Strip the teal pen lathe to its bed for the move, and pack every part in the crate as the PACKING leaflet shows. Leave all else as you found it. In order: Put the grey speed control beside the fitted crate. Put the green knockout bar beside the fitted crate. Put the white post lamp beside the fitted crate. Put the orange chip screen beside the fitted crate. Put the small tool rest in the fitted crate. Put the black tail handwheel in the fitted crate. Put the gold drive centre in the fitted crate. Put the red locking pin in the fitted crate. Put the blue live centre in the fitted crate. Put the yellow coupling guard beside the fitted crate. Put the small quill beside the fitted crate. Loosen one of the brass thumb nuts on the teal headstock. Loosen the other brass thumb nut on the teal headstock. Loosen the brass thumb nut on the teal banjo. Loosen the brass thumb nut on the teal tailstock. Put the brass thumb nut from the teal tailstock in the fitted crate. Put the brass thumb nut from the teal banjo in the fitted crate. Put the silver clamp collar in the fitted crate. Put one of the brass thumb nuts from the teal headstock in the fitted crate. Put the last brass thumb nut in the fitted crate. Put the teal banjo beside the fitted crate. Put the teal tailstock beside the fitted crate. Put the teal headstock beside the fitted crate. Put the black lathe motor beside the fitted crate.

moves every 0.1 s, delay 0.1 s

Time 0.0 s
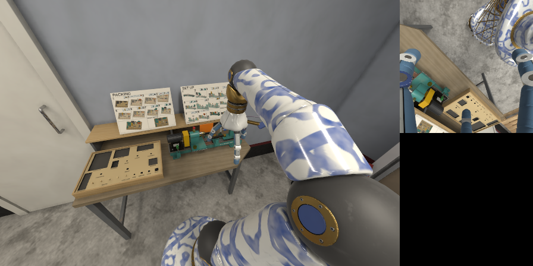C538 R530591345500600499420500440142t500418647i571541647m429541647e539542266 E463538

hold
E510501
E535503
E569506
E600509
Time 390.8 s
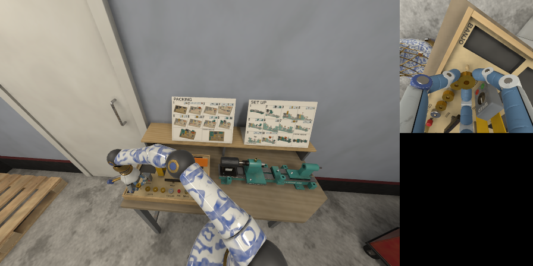C542 R415685341506600500506500600023t500481646i517509646m483510647e485598317 E504542

Rt499507497i495498498m509492495
Rt499507497
hold
R500500500500499501500m510491494
R500502500501499502500
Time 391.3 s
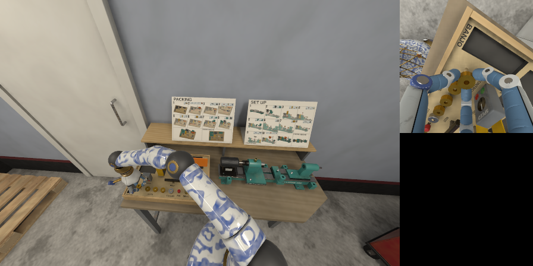C542 R415686341505600500506499600023t500481646i517510646m483510647e485598317 E504542

R501503499503499503500
R501503499503500504500
R501503499502500503500
R501502500i493498497m511492494
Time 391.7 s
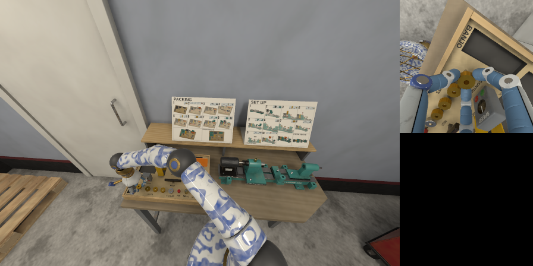C542 R415687341501600503505497600023t500481646i517510646m483510646e487596318 E504542

hold
Rt499509496i493497497
Rt499509496
Rt499509496i493496497
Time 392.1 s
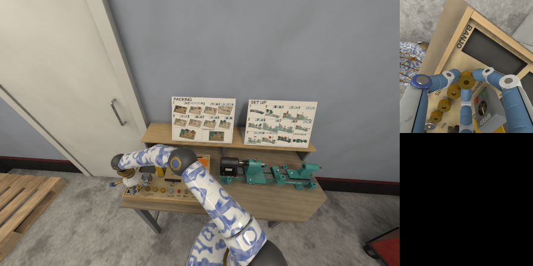C542 R415688341500600504505496600023t500481646i517510646m483510647e488595318 E504542

R500501500t499509496i492496497m512491494
Rt499509496
R500502500t499509496i492496496
R500503500t499509496
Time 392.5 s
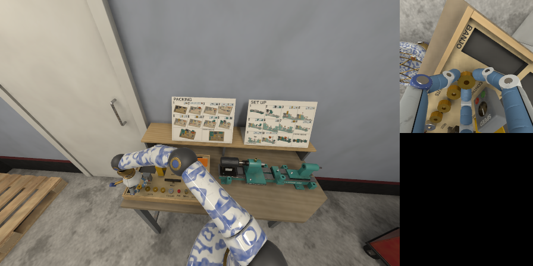C542 R415688341500600504505496600023t500481646i517510646m482510647e487596318 E504542

R500504500
R501504500
R501502500t499508497i495498498m510493495
hold
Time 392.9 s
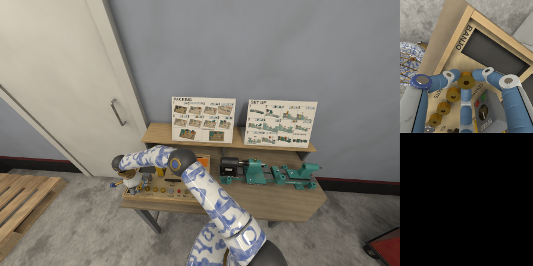C542 R415690341500600504505496600023t500481646i517510646m482510647e487596319 E504542

Rm511492494
Rt499508497
R500500500
R500503500
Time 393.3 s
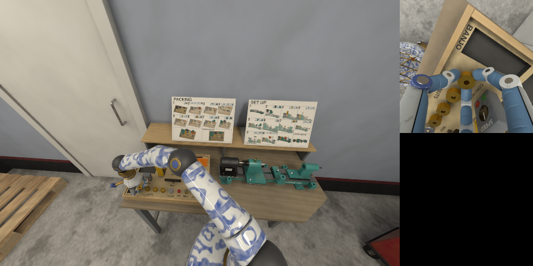C542 R415690341500600504505496600023t500481647i517510646m483510647e487596319 E504542

R500506500
R500505500
Rt499508496i493497497
Rt499509496i492496497m511491494
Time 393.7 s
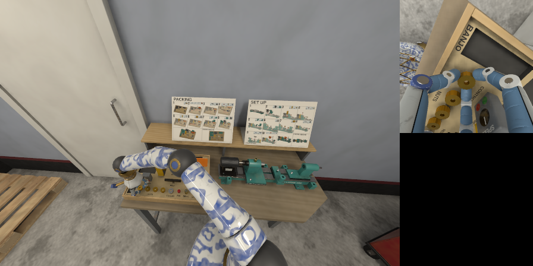C542 R415692341500600504505496600023t500481647i517510646m483510647e487597319 E504542

Rt499509496m512491494
Rt499507498i494497498m509493496
Rt500502499i498499499m503498499
Rt500499500i501500500m499500500
Rt500499500i501501500m499500500
Rt500498500i502501500m499501500
Rt500497500i502501500m498501500
Rt500495500i503502500m496502500
Rt500495500
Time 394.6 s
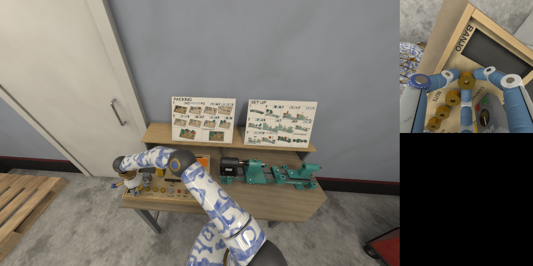C542 R415692341500600504505496600028t500479646i519511646m480512647e487597319 E504542

Rt500495500m498501500
hold
hold
hold
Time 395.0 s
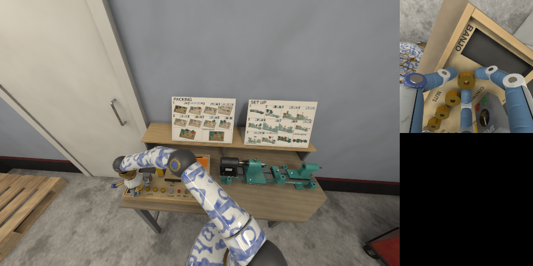C542 R415692341500600504505496600035t500474646i521512646m477513647e487597319 E504542

R500488499t500499501
R502476499
R510467499501500500500t500501500
R520466500t500498500i503502500m498501499
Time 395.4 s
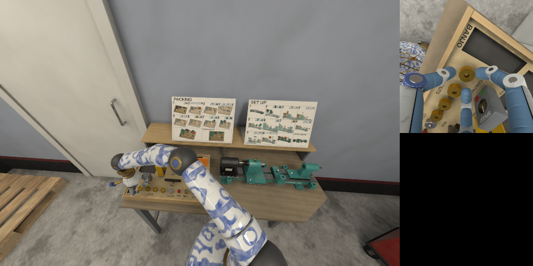C542 R415686341500600504505496600036t500473647i522512646m477513647e488594318 E504542

R536475501501500500500e532465506
R549488502502500500500i503502500m498501500e540465507
R555495502502500500500e541466504
R557496501501500499500e540468500
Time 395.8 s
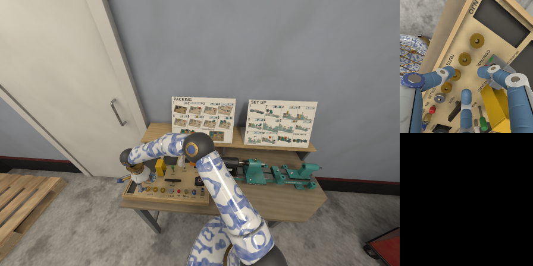C542 R432677341499600507505493600041t500471647i525514646m476514646e500579320 E504542

R556496502501500499500e538471496
R557496502502500499500e537473493
R557496502e536475491
R556496502501501499500e535476489
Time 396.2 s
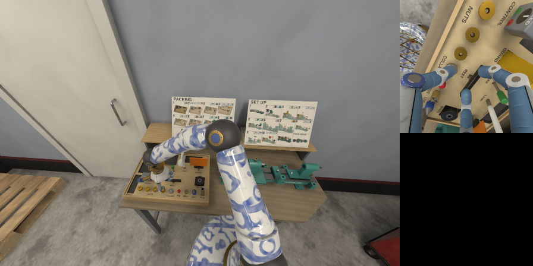C542 R456675342500599510504490599042t500471647i525515646m475514647e517566318 E504542

R556496502501501499500e533478486
R556496502502500499500e532479484
R556496501502500499500e531481482
R556496502502500499500
